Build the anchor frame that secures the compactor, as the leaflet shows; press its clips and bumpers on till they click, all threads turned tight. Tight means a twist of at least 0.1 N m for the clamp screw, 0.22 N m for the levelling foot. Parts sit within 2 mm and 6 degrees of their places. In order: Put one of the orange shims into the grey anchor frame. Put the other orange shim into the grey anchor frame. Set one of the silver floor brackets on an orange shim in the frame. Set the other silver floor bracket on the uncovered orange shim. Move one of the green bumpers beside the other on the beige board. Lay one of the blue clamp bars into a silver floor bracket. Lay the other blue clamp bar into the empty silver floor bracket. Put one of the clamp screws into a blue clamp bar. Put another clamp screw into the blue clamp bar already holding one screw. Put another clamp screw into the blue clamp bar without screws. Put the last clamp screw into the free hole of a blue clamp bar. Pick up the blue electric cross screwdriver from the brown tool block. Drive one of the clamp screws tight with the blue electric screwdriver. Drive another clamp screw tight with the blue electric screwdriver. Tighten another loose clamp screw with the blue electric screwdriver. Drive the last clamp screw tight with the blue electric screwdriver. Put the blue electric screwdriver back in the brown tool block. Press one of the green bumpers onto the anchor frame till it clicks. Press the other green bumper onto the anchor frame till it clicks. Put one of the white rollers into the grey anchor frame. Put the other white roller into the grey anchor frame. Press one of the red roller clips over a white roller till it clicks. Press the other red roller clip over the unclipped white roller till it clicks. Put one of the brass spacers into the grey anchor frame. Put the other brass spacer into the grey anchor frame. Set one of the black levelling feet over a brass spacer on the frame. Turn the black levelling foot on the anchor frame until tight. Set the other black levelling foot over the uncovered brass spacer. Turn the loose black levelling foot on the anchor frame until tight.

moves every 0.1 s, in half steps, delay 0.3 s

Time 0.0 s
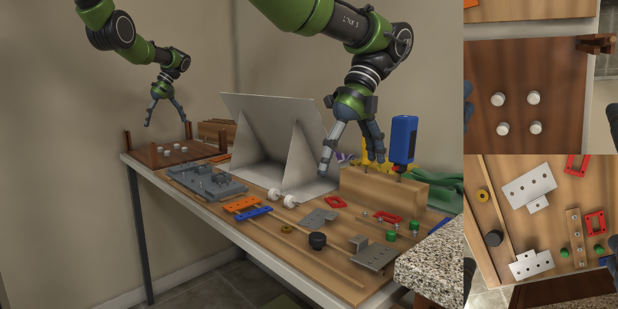C516 R559549400500600500589500545126t500425646i512574647m488574647e505463365 L435549551500600500411500455126t500575645i512426647m488426647e418473481

R497498495 L499498496
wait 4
L498496498
hold
hold
hold
R501498496500502498500 Lt500499500i500501500m500501500
R509502493503508492500 L499496496507498497500t500491500i500509500m500509500
R523508485506516487500 L499492494515496494500t500488500i500512500m500512500
R532514465509532479500 L500486486526492488500t500489500i500511500m500511500
R533514442512548476500 L502480474537486482500t500489500i500511500m500511500
R523514419512562476500 L506480450543474474500t500489500i500511500m500511500
R507510402511570480500 L508484426545462471500t500489500i500511500m500511500
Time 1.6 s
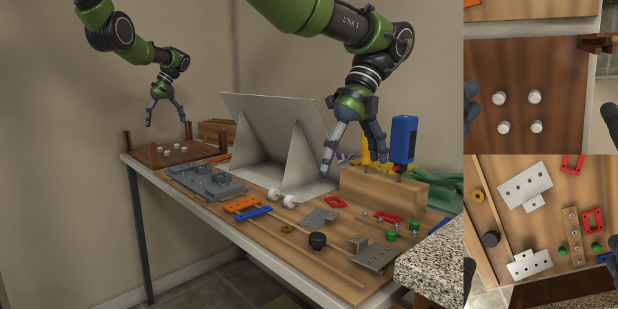C516 R561550399504600501591496541126t500425646i512574647m488574647e504465362 L435548551502600504411503454112t500565646i512436647m488436647e417476477

R487506391508574485500 L512488411540452466500t500489500i500511500m500511500
R469502386508574489500 L514494401530446464500t500489497i500511496m500511496
R447498384509574493500 L518496398516440462500t500489493i500511492m500511492
R427496383509576495500 L519498394504436462500t500488486i500513485m500513485
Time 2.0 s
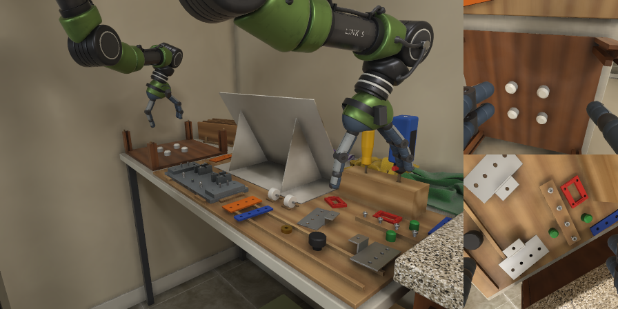C516 R565552387517598503598483509126t500425646i512574647m488574647e494477349 L437546545512595527420526445086t500552646i512449647m488449647e409487456

R404492388510574500500 L521498394494432463500t500488486i500512487m500512487
R385488393510574502500 L519498394487432466500t500492493i500504496m500504496
R372482403509570506500 L519498394483432467500t500492498i500504499m500504499
R362476413509568507500 L519500394481432467500t500499498i500501498m500501498
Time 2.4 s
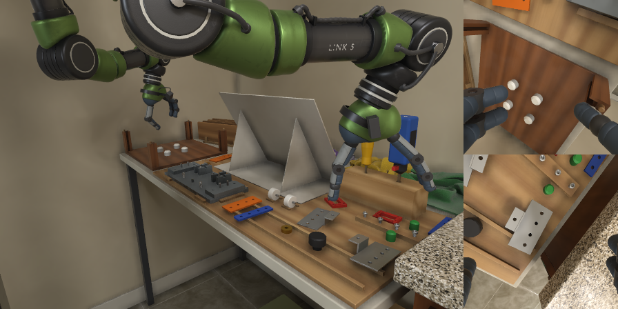C516 R558552369522598500593479468126t500425646i512574647m488574647e476488337 L440545529519589542449545427054t500537636i512466636m488466636e402492438

R355470429511566510500 L519500396476432470500t500499498i500502497m500502497
R352464440511562510500 L520500398472432471500i500501498m500501498
R356456453513558510500 L520498398467432479500i500501500m500501500
R364452464511552510500 L520498400462434484500
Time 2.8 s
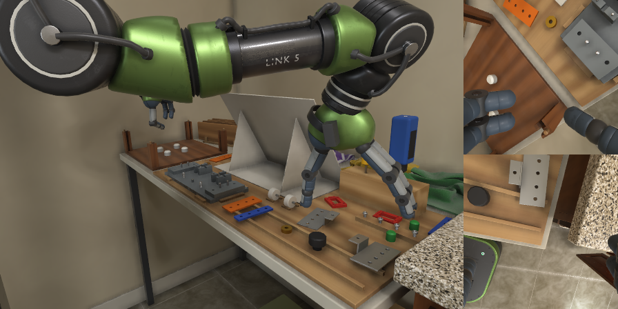C516 R538549354519598498574484435126t500425646i512574647m488574647e452493329 L443545513520589542488544411042t500530630i512471631m488471631e396493426

R390458477509542509500 L519500404457438493500
R419468487507530507500 L518502412451442500500
R455480493 L518512422448446510500
R478490497 L517522432449452516500
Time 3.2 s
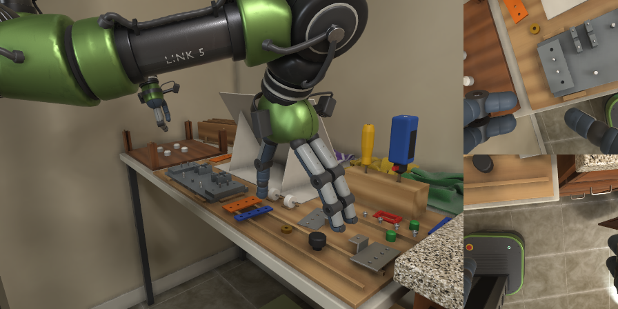C516 R516543346513599499551492414126t500425646i512574647m488574647e429491328 L447545496516593533526528408041t500530629i512472631m488472631e392492419

L514532452459458518500
R498498500500500502500 L509538469472468514500
L502530484483478507500
hold
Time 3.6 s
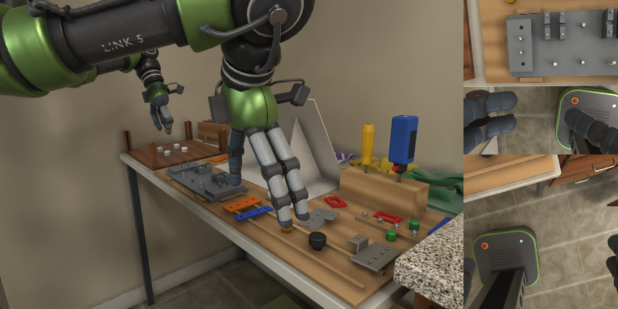C516 R508539345511599500542496409126t500425646i512574647m488574647e423490329 L449547484505599510552506415041t500529629i512472631m488472631e392493421

hold
hold
R498500498
hold
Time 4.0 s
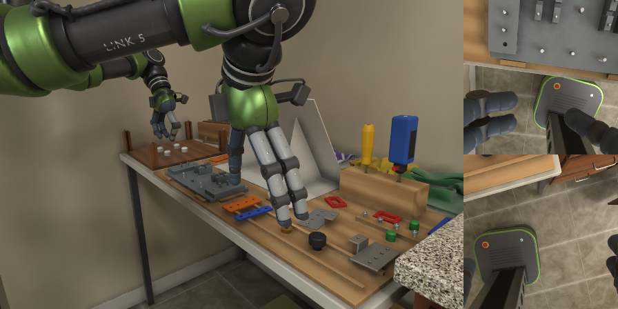C516 R508539345510600500542496409126t500425646i512574647m488574647e424490329 L450552481500600500562500421041t500529629i512472631m488472631e393493422

hold
hold
R496500497
hold
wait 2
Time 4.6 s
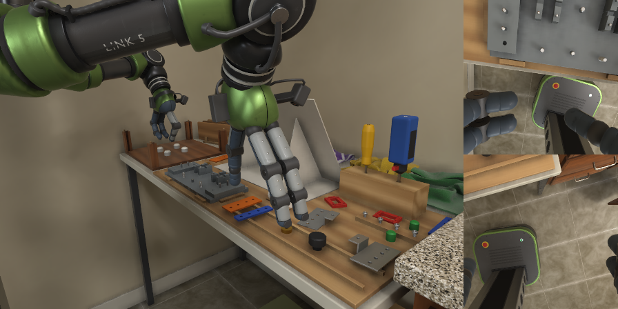C516 R508539345510600500542496409126t500425646i512574647m488574647e424490329 L450552481500600500562500421041t500529629i512472631m488472631e393493422

hold
B503502502
B512507506
L498500500 B525515512
B538523518
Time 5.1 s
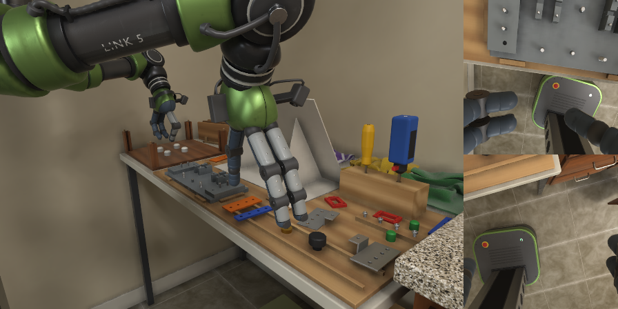C516 R508539345510600500542496409126t500425646i512574647m488574647e424490329 L450552481500600500562500421041t500529629i512472631m488472631e393493422

B547529523
B552532525
B552532526
B548529524
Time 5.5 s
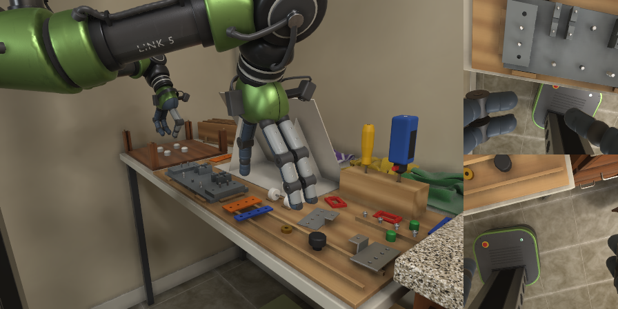C516 R517539362510599501546496411126t500425646i512574647m488574647e434490343 L453551496500600500565500424041t500529629i512472631m488472631e399493435

B540525521
B529518515
L494494489502500500500 B516510508
hold
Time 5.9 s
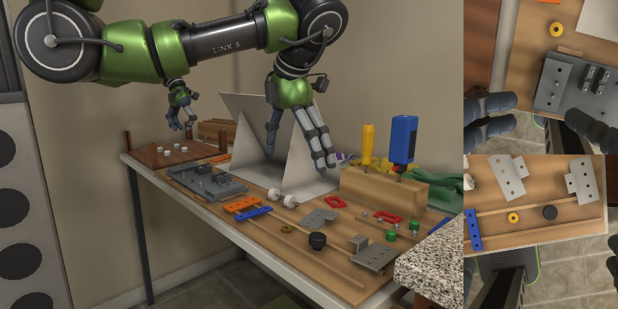C516 R530540393510600501552496415126t500425646i512574647m488574647e447490366 L457553521500600499570499429041t500529629i512472631m488472631e407493455

hold
hold
hold
hold
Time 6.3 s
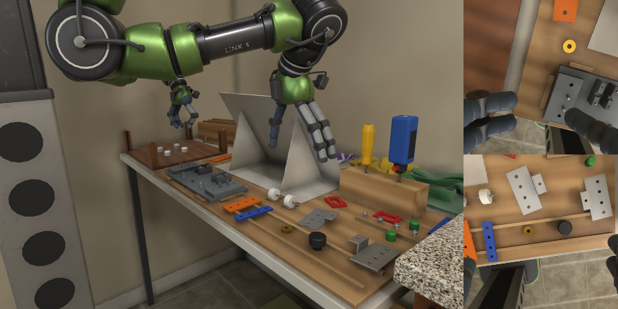C516 R531539397510600501553496416126t500425646i512574647m488574647e450490371 L456552525500600500571500430041t500529629i512472631m488472631e407493458

L503502507
hold
hold
hold
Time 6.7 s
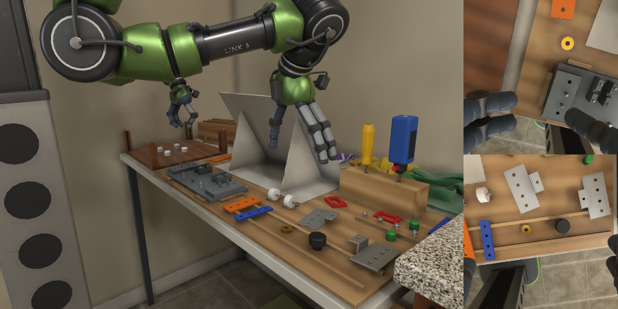C516 R531539397510600501553496416126t500425646i512574647m488574647e450490370 L457552524500600500571500430041t500529629i512472631m488472631e408493459

hold
L517512511
R500500500 L540528527
L569550547
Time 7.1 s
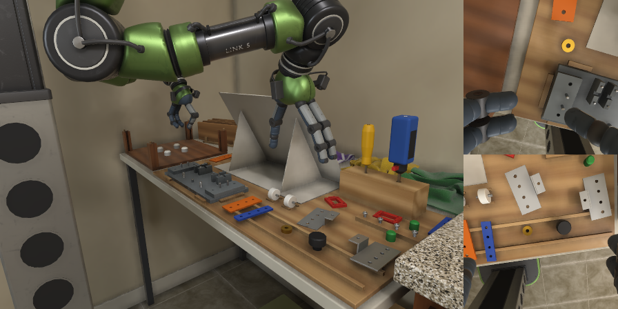C516 R531539397510600501553496416126t500425646i512574647m488574647e450490370 L457552525500600500571500430041t500529629i512472631m488472631e408493459

L589566563498500498500
L604574571498502498500
L610578574
L606580571501502496500
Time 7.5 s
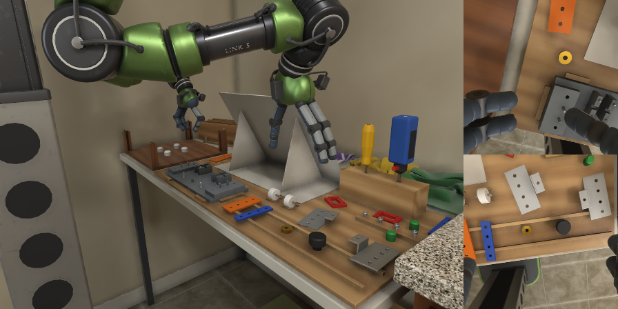C516 R531539397510600501553496416126t500425646i512574647m488574647e450490370 L465558530500600500571500430041t500529629i512472631m488472631e412493467

L597582564
L570576545
L540564527500500498500
L517544509
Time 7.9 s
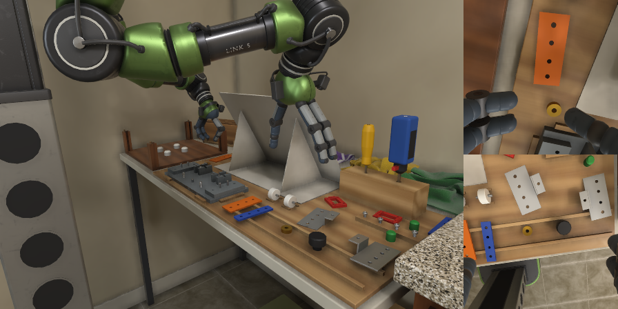C516 R532539397510600501553496416126t500425646i512574647m488574647e450490370 L482571542501600499571499429041t500529629i512472631m488472631e424489486

hold
hold
hold
hold
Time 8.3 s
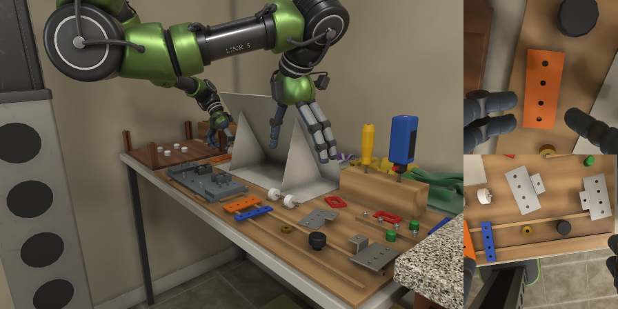C516 R532539397510600501553496416126t500425646i512574647m488574647e450490370 L487580546501600499571498429041t500529629i512472631m488472631e431486495

L498498500
L498502500
L498506500
L498510498
L498512498
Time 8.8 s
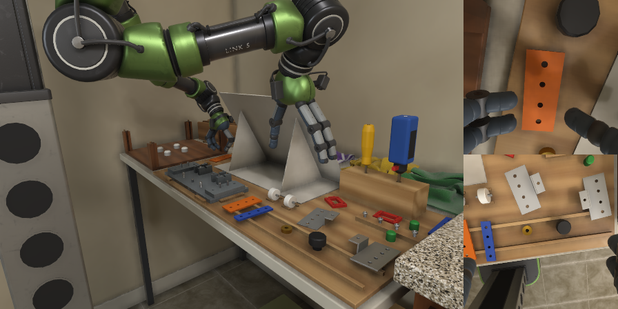C516 R531539397510600501553496416126t500425646i512574647m488574647e450490370 L487580546502600499571498429041t500529629i512472631m488472631e431485495

L500514498
L500514498
L498514498
L498514498
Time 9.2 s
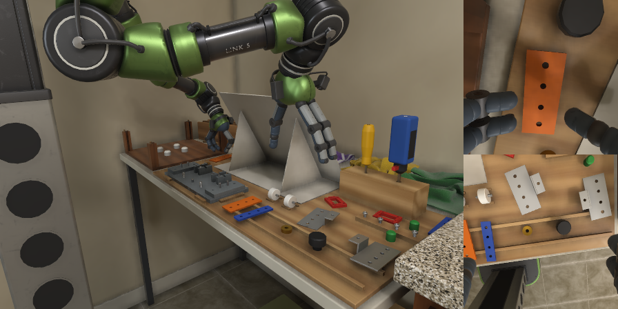C516 R531539397510600501553496416126t500425646i512574647m488574647e450490370 L487582546502600499571498429041t500529629i512472631m488472631e432485496

L498514500
L498514500
L500514500
L498514498
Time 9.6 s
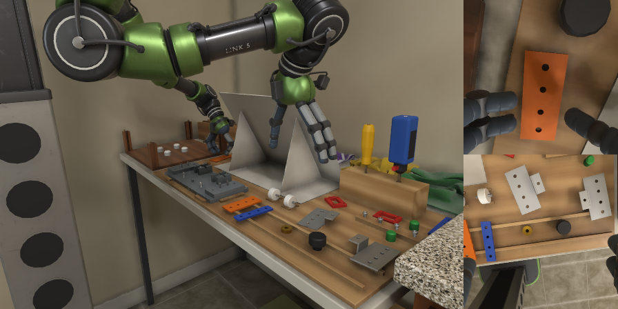C516 R532539397510600501553496416126t500425646i512574647m488574647e450490370 L487585546501600499571498429041t500529629i512472631m488472631e433484498

L500514498
L500514498
L500512498
L498508498
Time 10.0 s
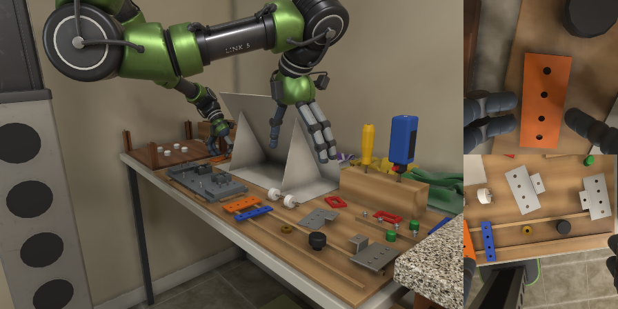C516 R531539397510600501553496416126t500425646i512574647m488574647e450490370 L487587546501600499571498429041t500529629i512472631m488472631e434483500

L498498498
hold
hold
hold
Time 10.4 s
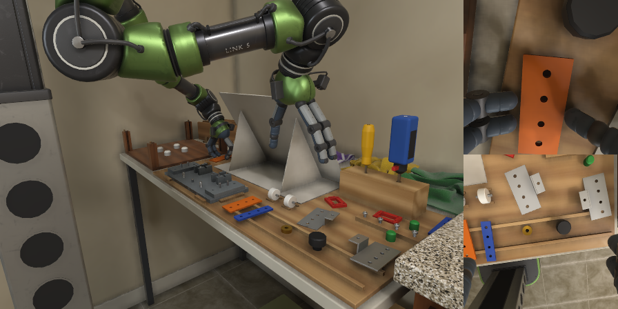C516 R531539397510600501553496416126t500425646i512574647m488574647e450490370 L488588546502600499571498429041t500529629i512472630m488472630e435482501

hold
Lt500499500
Lt500495500i500505500m500505500
L498496498
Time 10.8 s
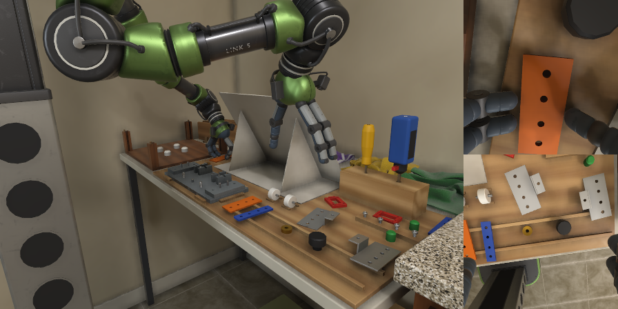C516 R532539397510600501553496416126t500425646i512574647m488574647e450490370 L488588546501600499571498429041t500529629i512472631m488472631e435482501

L498494498t500495500i500505500m500505500
Lt500500501i500505500m500505500
Lt500501500i500505500m500505500
Lt500499500i500501500m500500499
Lt500496498i500501499m500501499
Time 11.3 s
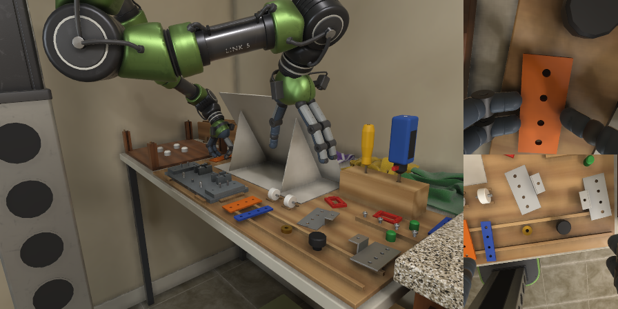C516 R531539397510600501553496416126t500425646i512574647m488574647e450490370 L488588546502600499571498429031t500524629i512477631m488476631e434483500

Lt500494498i500501499m500501499
Lt500494498i500503498m500503499
Lt500494498i500504498m500504499
hold
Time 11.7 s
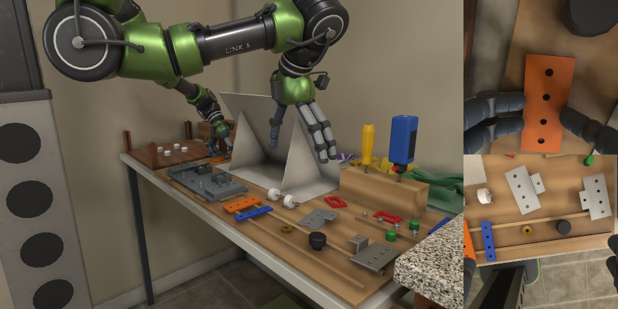C516 R531539397510600501553496416126t500425646i512574647m488574647e450490370 L487587546502600499571498429029t500524629i512478631m488478630e434483500

hold
L493478493
L485460481500502500500
L459448449500506500500
L436448419500510500500
L416454394500514500500
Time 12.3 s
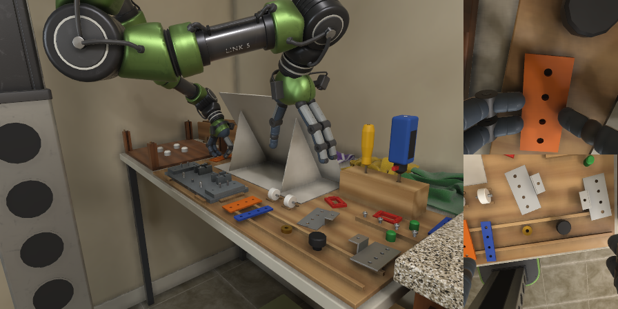C516 R532539397510600501553496416126t500425646i512574647m488574647e450490370 L487585545502600499570498429029t500524629i512478631m488478630e432484497

L407456382500516500500
L404460378500516500500
L404464378500516502500
L405472382500514502500
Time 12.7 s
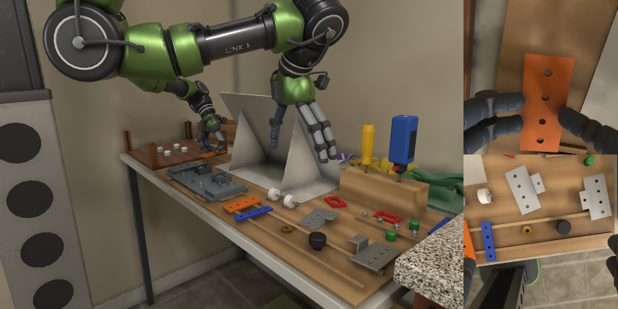C516 R531539397510600501553496416126t500425646i512574647m488574647e450490370 L476578532502600499566498425029t500524629i512478631m488478630e419492478

L410482389500512502500
L434504417500510500500
L459522449
L481526477
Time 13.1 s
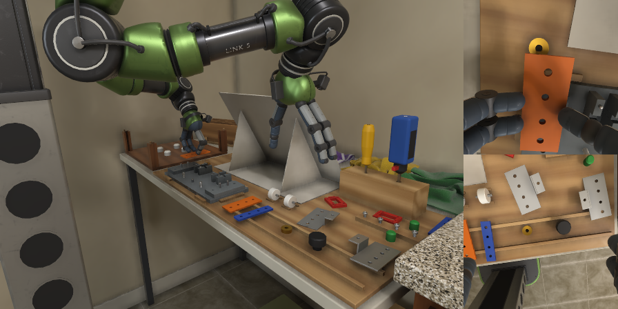C516 R532539397510600501553496416126t500425646i512574647m488574647e450490370 L462573513501600499560499420029t500524629i512478631m488478630e406493458

hold
hold
hold
hold
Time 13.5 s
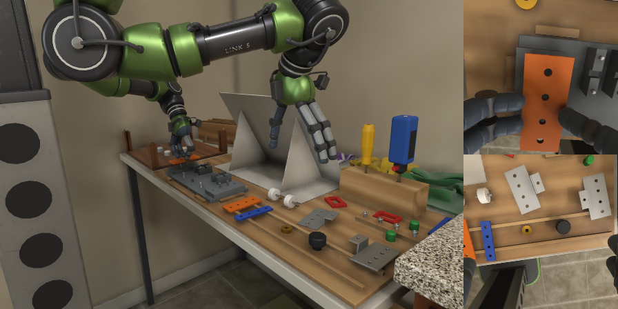C516 R531539397510600501553496416126t500425646i512574647m488574647e450490370 L457576507501600499558499418029t500524629i512478631m488478630e403492452

hold
L498500500
L498502502500500502500
L497504504
L497508504
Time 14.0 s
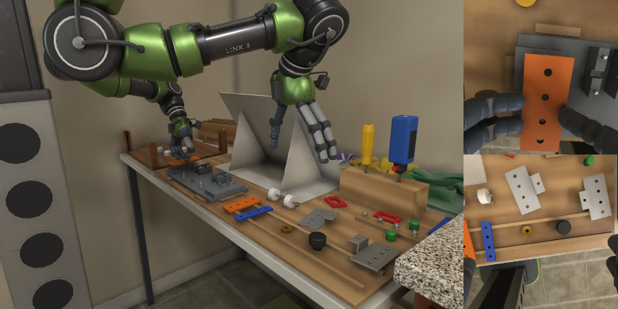C516 R532539397510600501553496416126t500425646i512574647m488574647e450490370 L457576507501600499557499418029t500524629i512478631m488478630e403492452

L498510502
L498512500
L498512498
L498512498
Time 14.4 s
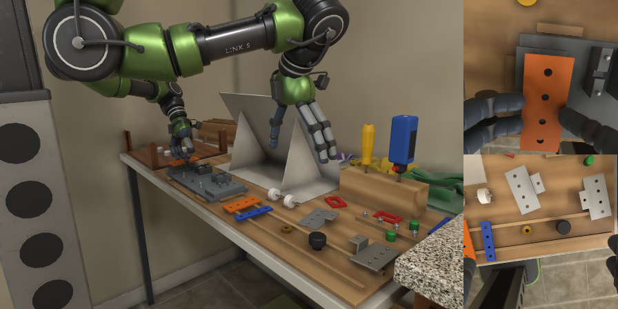C516 R532539397510600501553496416126t500425646i512574647m488574647e450490370 L456577507500600499557499418029t500524629i512478631m488478630e404492453

L498512498
L498512498
L498512498
L498514498
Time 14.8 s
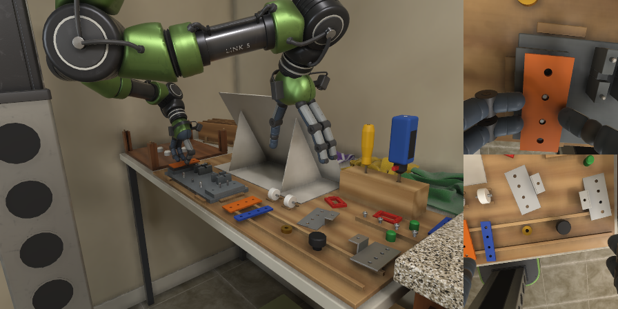C516 R532539397510600501553496416126t500425646i512574647m488574647e450490370 L457579507500600499557499418029t500524629i512478630m488478630e404492454

hold
Lm500505498
hold
L498502500
